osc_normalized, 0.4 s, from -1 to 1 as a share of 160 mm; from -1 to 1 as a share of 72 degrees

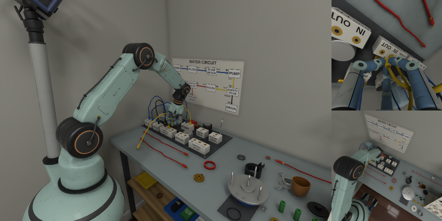R 541 124 101, -4 31 -95, -8 95 31, 7, tips 0 -11 145, 11 6 145, -10 6 145. Base. Camera -154 -593 590, 62 69 -38, 73 -68 -5

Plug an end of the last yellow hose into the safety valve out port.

[-0.001, -0.013, -0.085, 0.000, 0.000, 0.000, 0.81, 0.000, 0.006, -0.007, -0.007, -0.006, -0.007, 0.009, -0.005, -0.010, 0.000, 0.000, 0.000]
